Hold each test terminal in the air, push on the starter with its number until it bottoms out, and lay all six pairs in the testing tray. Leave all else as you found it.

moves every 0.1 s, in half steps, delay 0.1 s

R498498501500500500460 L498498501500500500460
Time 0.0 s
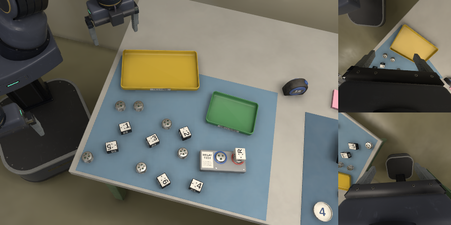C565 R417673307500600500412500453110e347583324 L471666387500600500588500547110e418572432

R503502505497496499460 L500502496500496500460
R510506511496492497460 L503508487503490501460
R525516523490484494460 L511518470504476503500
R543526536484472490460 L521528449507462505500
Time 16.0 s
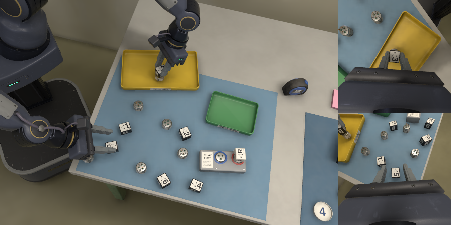C565 R471702319569571517524500403048e380604333 L504705384470594484452500588029e467594405

L498502501
hold
hold
hold
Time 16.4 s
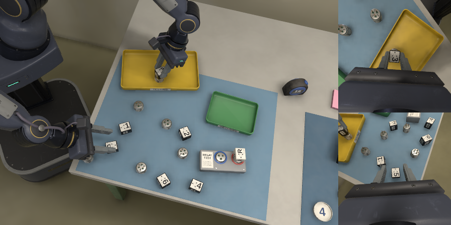C565 R471702319569571517524500403048e380604333 L504706384470594484452500588029e468595405

hold
hold
hold
hold
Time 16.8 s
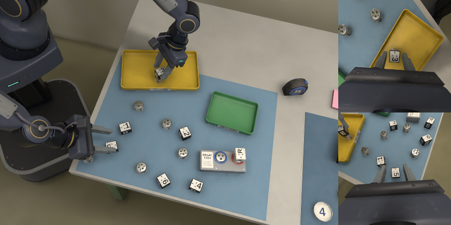C565 R471702319569571517524500403048e380604333 L504706384470594484452500588043e468595405

hold
L498486501500500500505
L495472496498498501500
L491464469496490506500
L484466438493482513500
L480482412488474517500
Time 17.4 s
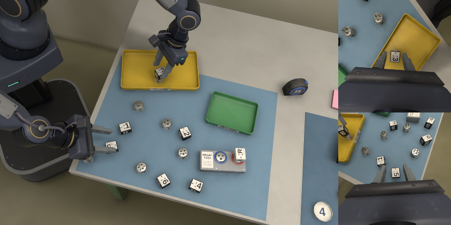C565 R471701319569570517524500403048e380604333 L503701379468593481448500585048e466593404

L477496397485470519500
L474502387483468520500
L477504388483468520500
L477504388480466519500
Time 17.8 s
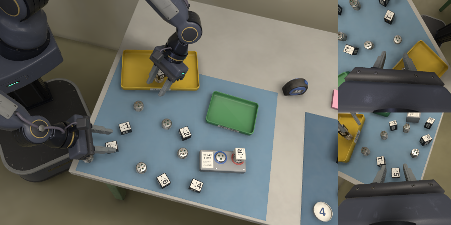C565 R471702319569571517524500403048e380604333 L500700358462585464431500572048e469597400

L479504387480466517500
L479504387478466514500
L480504389478466514500
L481504393477468512500
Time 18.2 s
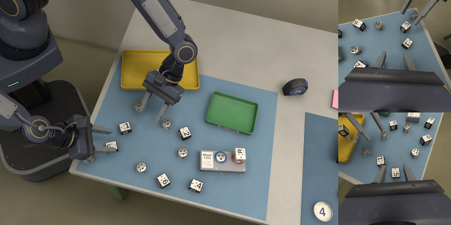C565 R471702319569571517524500403048e380604333 L496702334464574443415500553048e472601396

L482502399478470509500
L484502407479470508500
L487502417481474507500
L490502436484480504500
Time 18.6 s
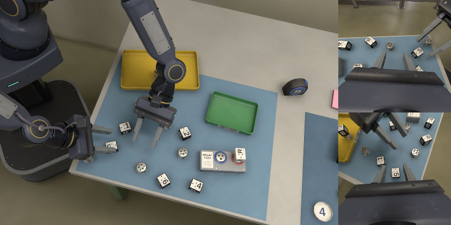C565 R471702319569571517524500403048e380604333 L493702313473562426406499534048e475607394

L491500451487484502500
L494500470492488502500
L497498481
L498498492497498499500
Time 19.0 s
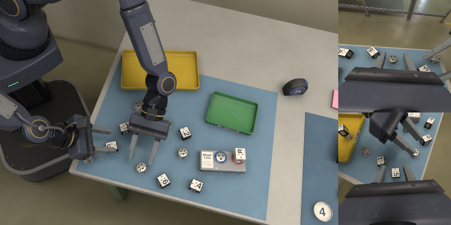C565 R471702319569571517524500403048e380604333 L492703304479555419403499524048e477610393

hold
hold
hold
R498510501 L497510499
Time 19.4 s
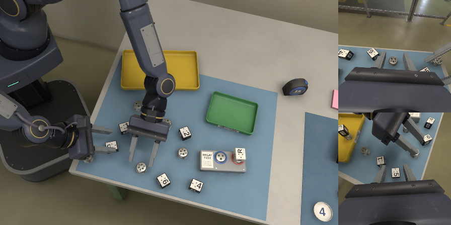C565 R471702319569571517524500403048e380604333 L492703303480555419403500524048e477610393

R500522500500498500500 L499524498
R500534500 L501536497
R497536499 L499538498
R496536502 L496534500
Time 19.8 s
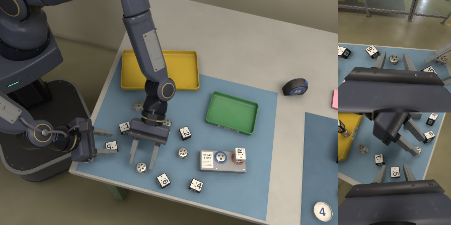C565 R471708319568571518525500403048e382609330 L492710302479555419403500524048e480615392

R498528501 L498528501
R498518501 L498518501
R497510499 L498512501
R496504502
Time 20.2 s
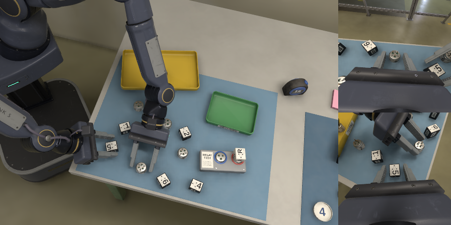C565 R471713319569571518525500403048e383612328 L492714302480555419403500524048e481619391

hold
hold
R498498501500500500460 L496498502500500500460
R498498501500500500460 L496498502500500500460
R496498502500500500460 L498498501500500500460
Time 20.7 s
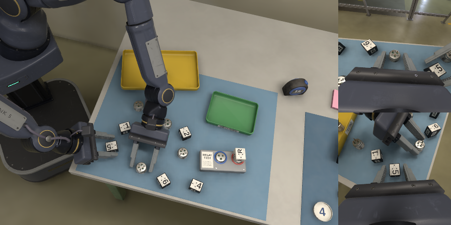C565 R471713319568571518525500403041e383612328 L492715303480555419403500524036e481619391

R496498500 L498498501500500500460
R497498499500500500467 L498498501500500500490
L496498502500500500490
L496498502500500500490
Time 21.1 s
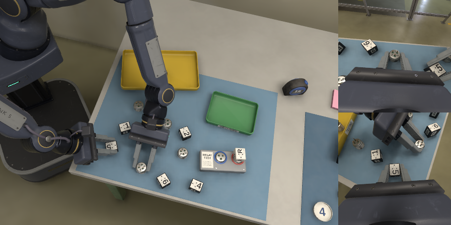C565 R471713319568571518525500403029e383612328 L492715303479555419403500524031e481619391

hold
L497498499
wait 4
R496484502 L498484501
R496468502 L497466504
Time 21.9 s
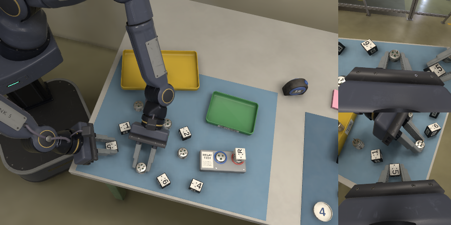C565 R471713319568571518525500403029e383611329 L492715302479555419403499524031e481619391

R498438505499494498500 L492438515499508498500
R502418508499486498500 L486424530499516498500
R505412513500472500500 L477436557500532500500
R508424521501458502500 L468464579500546500500
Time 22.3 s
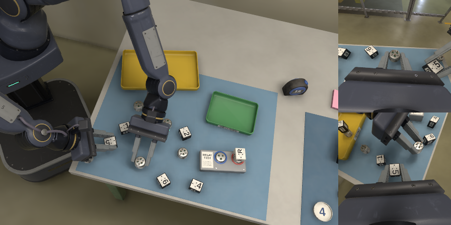C565 R472698321567570524534500406029e380604334 L490701309471555422406500535031e476608394

R509438522501452502500 L468484586500550500500
R510454524500454500500 L467494582501546502500
R513468525500462500500 L470498569501540502500
R518480527500470500500 L473498557500534500500
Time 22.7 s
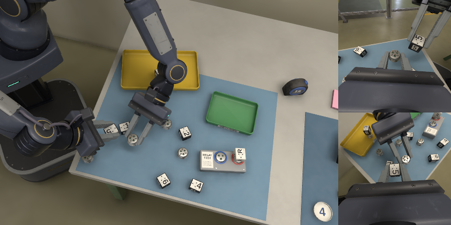C565 R474688325556571542560500420029e382607334 L484699323450555433420500560031e476607397

R521494528500482500500 L473498540500526500500
R519504524501492497500 L476498523500518500500
R514504518 L479498508500510500500
R507502510 L486498498
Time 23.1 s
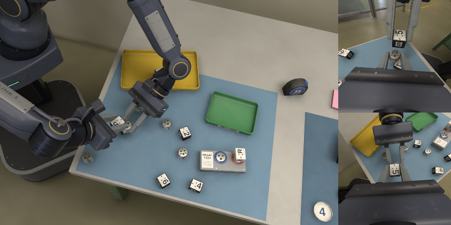C565 R478688330551571549569500427029e385611334 L479699330439555443431500573031e476607397

R503498505 L491498496
hold
hold
hold
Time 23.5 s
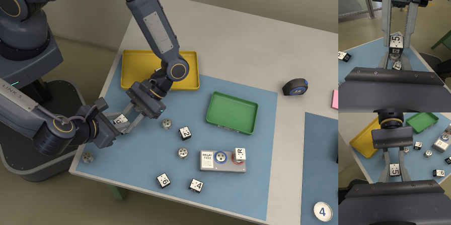C565 R479688331552571548568500427029e386612335 L478699330439555443432500573031e476607397

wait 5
R497500499498500501500
R497504499498498501500
R496506502
R496508502
R498506501
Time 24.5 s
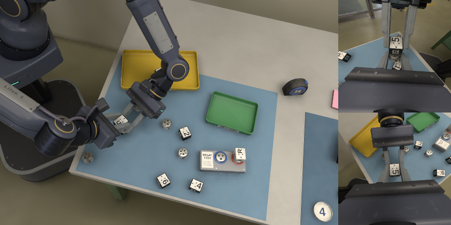C565 R479689331551571548569500428029e386613335 L478699330439555443432500573031e476607397

R497506499
R497506499
R496506502
hold
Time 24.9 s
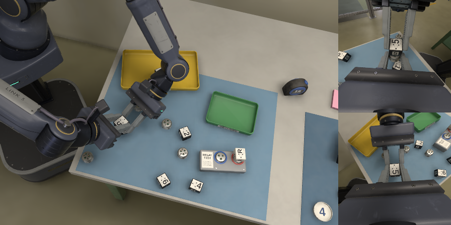C565 R479691331551571549569500428029e387614334 L478699329439555443432500573031e476607397

hold
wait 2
R497502499
R497506499
R498514501
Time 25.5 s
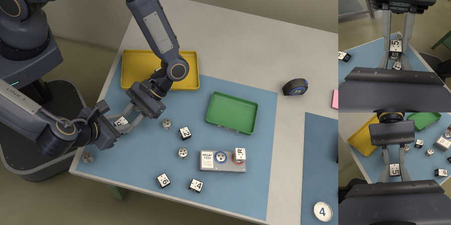C565 R479692331551571548569500428029e387614334 L478699329439555443432500573031e476607397

R498518501
R496520500
R496522500 L496492500498502501500
R496524500
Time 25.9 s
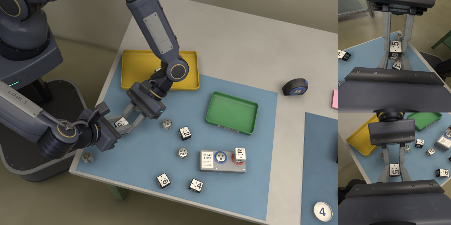C565 R479693331551570549569500428029e387615334 L478701330439556443432500573031e476607397

R496524500
hold
hold
R495506498
R495494498
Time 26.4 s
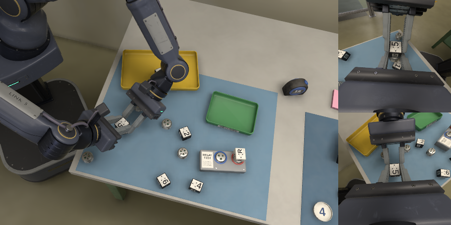C565 R479694331552570550569500428029e387615334 L478701330440556444432500573031e476607397

R496488500
R498488501
R498488501
R498488501500500500500
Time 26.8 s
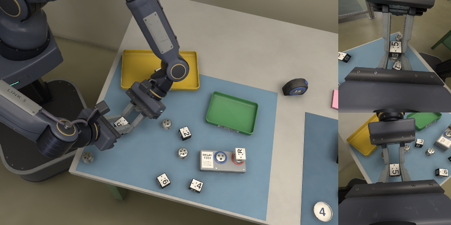C565 R479692331551571548569500428029e387614335 L478699329438554443432500573031e476607397

hold
R498490501
hold
hold
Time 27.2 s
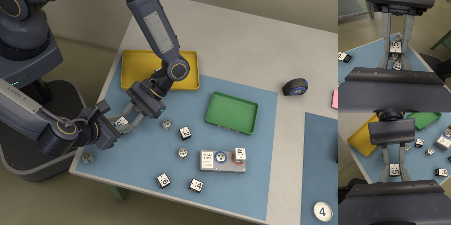C565 R479691331550572548569500427029e387614335 L478698329438554443432500573031e476607397

R497492499502500499519
hold
hold
hold
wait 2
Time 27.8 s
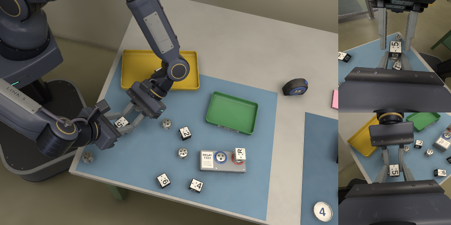C565 R479690330551571548569500427048e387614335 L478699330438555443432500573031e476607397

R494500501 L498498501
R487492496e493494490 L502498504
R479480486 L506498508
R469470475 L511498512
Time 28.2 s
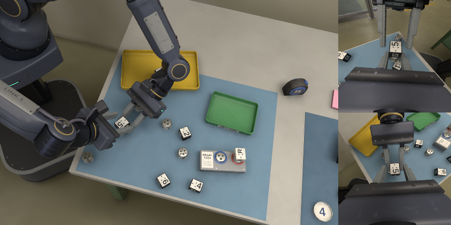C565 R477689329551571549569501427048e385612333 L479699330438555443432500574031e476607397

R467468474 L513498516
R473480482500508500500 L517498520500496500500
R486502498500516500500 L524498530500490500500
R500530518499528498500 L542496548500480500500
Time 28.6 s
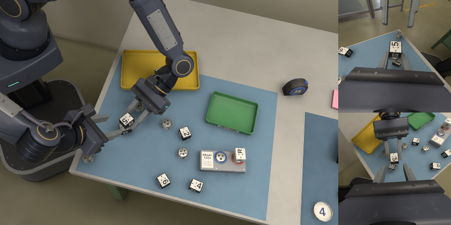C565 R473685325553571546565501424048e381606333 L483699335440555441430500571031e477608400

R510552533499536498500 L557496568500470500500
R515556537500536500500 L565498579500464500500
R512552532500532500500 L571498583500462500500
R509540522500526500500 L569498579500464500500
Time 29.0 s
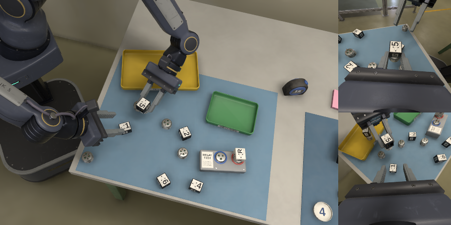C565 R476696332563571531544500410048e383605338 L496699350456555429415500553031e476606410

R505532518500520500500 L570496581500464500500
R503520514500514500500 L571496583500462500500
R502510508499508498500 L569498584500462500500
L565500579500464500500
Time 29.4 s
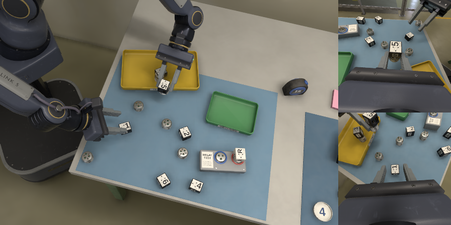C565 R477701335566571524534500406048e384606340 L511699367476555420404499528031e475606419

R498500501 L563502576500466500500
L556514566500470500500
L542530552502478499500
L527544536502484499500
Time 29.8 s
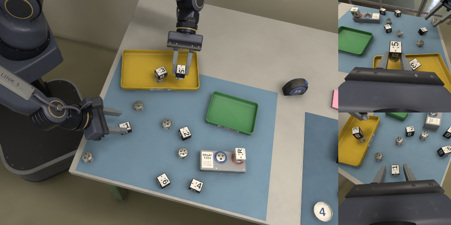C565 R477702335567571524534500406048e384606340 L523702381493555417400499508031e477610424

L513546516
L503542505
L499532503
L496522502
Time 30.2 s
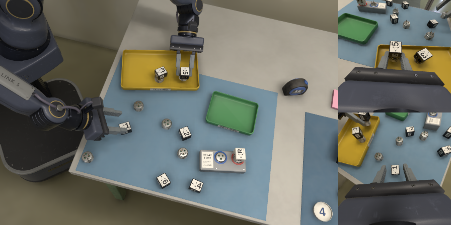C565 R477702335567571524534500406048e384606340 L525711383496555417400499504031e480616426

R496498502 L496512500499498498511
L497504499
L498500501500500500500
hold
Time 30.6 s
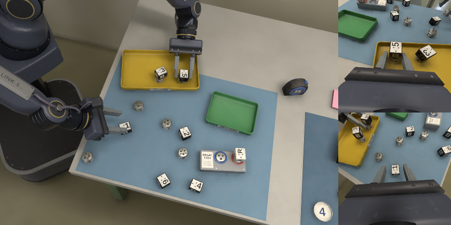C565 R477702335567571524534500406048e384606340 L525713383497555416400500504042e480618426

hold
hold
L498484501500500500505
L497470499
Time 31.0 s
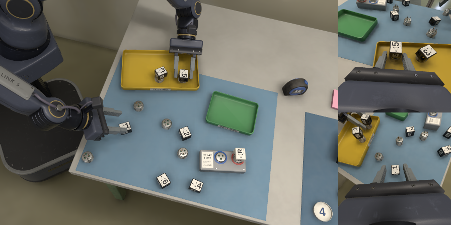C565 R477702335567571524534500406048e384606340 L525713383496555417400499504047e480617426

L495446494502498499500
L490432480502492499500
L484438450506482499500
L474464421509472500500
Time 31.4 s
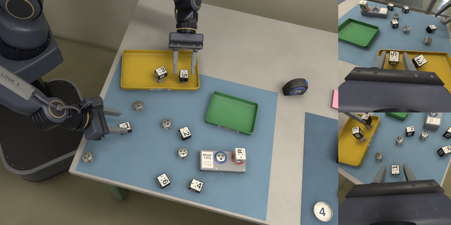C565 R477702335567571524534500406048e384606340 L524701378502557418400500497047e474606423

L469490408512466501500
L467502405513462503500
L465508405513462503500e479470477
L466508412513466503500
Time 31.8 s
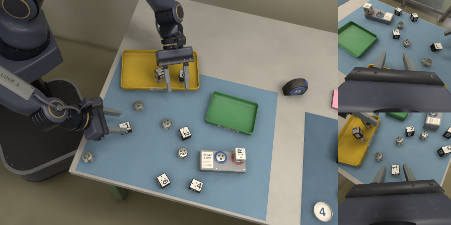C565 R477702335567571524534500406048e384606340 L517701356524564427405500469047e468596417

L471506425513470503500
L473506433511474504500
L477504446508478503500
L481504458505482502500
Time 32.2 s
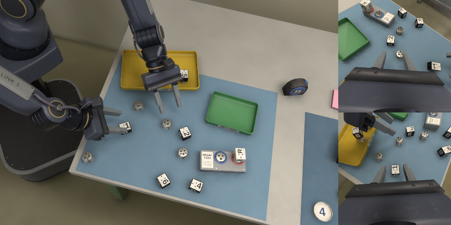C565 R477702335567571524534500406048e384606340 L513703344533570436411500454047e467594412

L486502473503488501500
L492500484501492502500
hold
hold
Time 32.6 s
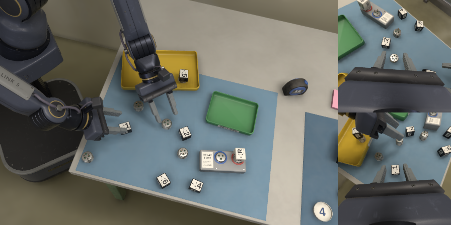C565 R477702335567571524534500406048e384606340 L511703340536571439414500449047e466593406

hold
L497496499
hold
R498500501 L497500499
R498510501 L497510499
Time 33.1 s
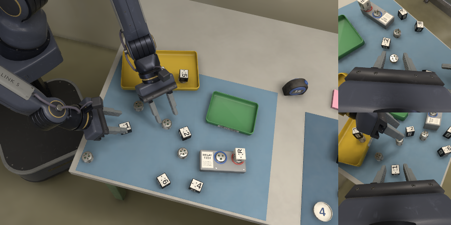C565 R477702335567571524534500406048e384606340 L511703340536571439414500449047e466593405

R500522500 L498522496502498499500
R500534500 L498534496
R498538501 L498540496
R498534501 L498534501
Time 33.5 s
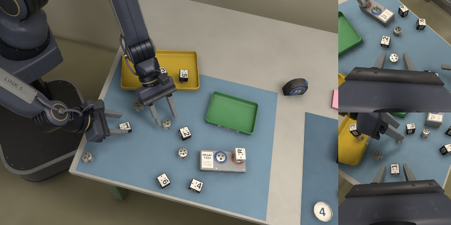C565 R477707335567571524534500406048e386610338 L511709339537571440415500448047e469597400

R498526501 L498526501
R496518502 L498518501
R496510502 L498510501
hold
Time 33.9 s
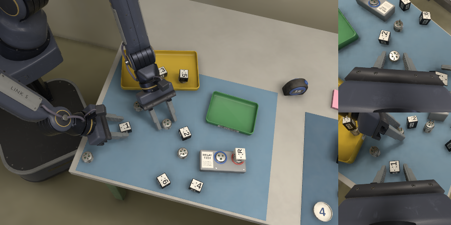C565 R477713335567571524534500406048e387613336 L511714339537571440415500448047e471600397

R497500499
R497498499500500500460 L498498501498500501460
R498498501500500500460 L498498501498500501460
R498498501500500500460e499502494 L498498501500500500460
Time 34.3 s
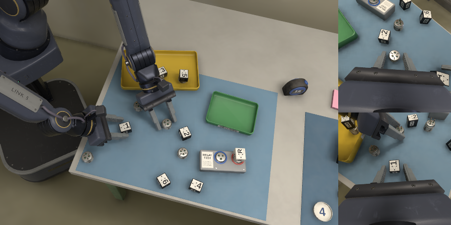C565 R477713335567571524534500406048e387614336 L511715339536571440415500448047e472600398

hold
R497498499500502500460 L496498500500500500460
L496498502500500500490
L498498501500500500490
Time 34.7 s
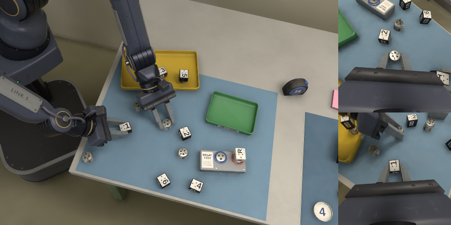C565 R478713335567571524533500406030e387614335 L511715339536571440415500448031e472600398

L498498501499500498490
hold
hold
hold
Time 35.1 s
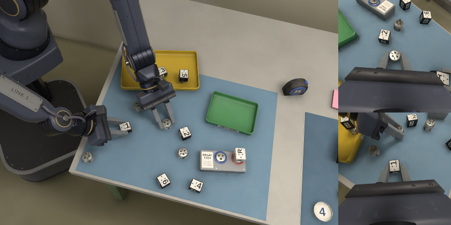C565 R478713335567571524533500406030e387614335 L511715339537571440415500448031e472600398

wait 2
R496486502 L498488501
R496470502500498500500 L496472502
R496442505500494500500 L493446504500504500500
R496424509500488500500 L484430508500508500500e472462559
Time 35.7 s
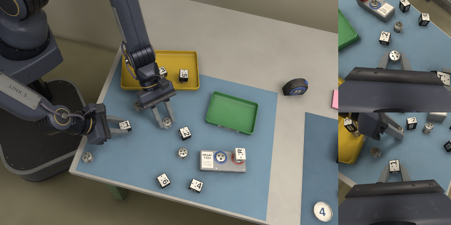C565 R477707335566571525535500406030e386610337 L511710339536571439414500449031e469597401

R496426518500476500500 L468440516500520500500
R494444523500466500500 L454462524500530500500
R491454527500458500500 L447476529500536500500e484486553
R489456530502450499500 L433484536500544500500
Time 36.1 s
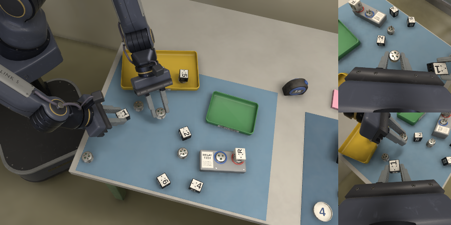C565 R476694339559571539555500416030e384605340 L503700344525571434406501465031e464591415

R486458534502442499500 L420494541500552500500
R487462536500442500500 L420500545501552502500
R487464536500446500500 L423500543499548503500
R488468533500452500500 L432500539499542503500
